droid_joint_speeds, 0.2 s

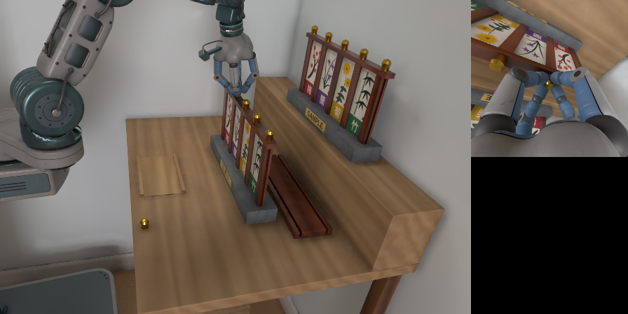R joints 50 -67 24 77 -3 64 -46, 636 25 248, 23 9 -97, 40 90 18, 13, tips 0 -15 157, 16 0 157, 0 16 158, -16 0 157. Torso joints 587. Base. Camera 250 -878 595, 35 79 -50, 93 -36 9

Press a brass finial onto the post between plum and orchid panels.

[0.00, 0.00, 0.00, 0.00, 0.00, 0.00, 0.00, 1.00, 0.000, 0.000, 0.000, 0.000, 0.005, 0.005, 0.000, 0.000, 0.000, 0.000, 0.000, 0.000, 0.000, 0.000, 0.000, 0.00]
